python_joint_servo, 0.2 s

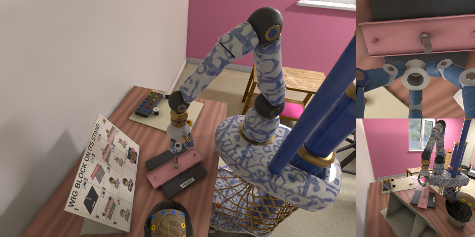R joints -46 18 1 122 -1 40 15, 315 272 147, 0 -1 -100, 84 55 0, 28, tips 0 -22 145, 19 10 145, -19 11 146. Torso joints 516. Base. Camera 51 697 823, 37 -59 -71, -84 -55 2
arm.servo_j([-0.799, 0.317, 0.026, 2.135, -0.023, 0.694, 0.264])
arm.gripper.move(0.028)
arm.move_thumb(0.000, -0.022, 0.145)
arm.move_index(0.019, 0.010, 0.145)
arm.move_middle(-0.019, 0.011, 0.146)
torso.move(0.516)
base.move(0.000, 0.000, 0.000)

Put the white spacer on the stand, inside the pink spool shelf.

arm.servo_j([-0.826, 0.350, 0.051, 2.097, -0.028, 0.695, 0.263])
arm.gripper.move(0.013)
arm.move_thumb(0.000, -0.012, 0.141)
arm.move_index(0.004, 0.004, 0.138)
arm.move_middle(-0.004, 0.003, 0.138)
